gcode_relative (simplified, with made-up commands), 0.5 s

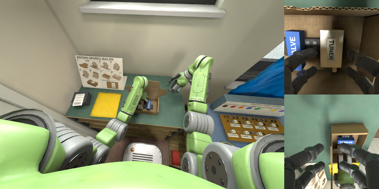R 536 -159 219, 1 44 -90, -100 3 0, 25, tips 18 -21 147, 18 21 146, -18 21 147, -18 -20 147. L 487 56 60, 0 0 -100, 3 100 0, 52, tips 18 34 146, 18 -35 147, -18 -34 146, -18 34 147. Base. Head 6 57. Camera 103 6 776, 54 5 -84, 10 -99 0

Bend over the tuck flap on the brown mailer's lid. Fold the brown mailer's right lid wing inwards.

T1 G91 G1 X-1.1 Y8.2 Z-16.0 A0.0 B0.1 C-0.4 S25.5
T2 G91 G1 X-21.2 Y-3.2 Z73.6 A2.4 B-3.4 C-10.4 S34.1
T2 M100 (thumb) 0.0 -8.4 0.0
T2 M100 (index) 0.0 10.6 0.2
T2 M100 (middle) 0.0 9.1 0.0
T2 M100 (ring) 0.0 -9.3 0.0
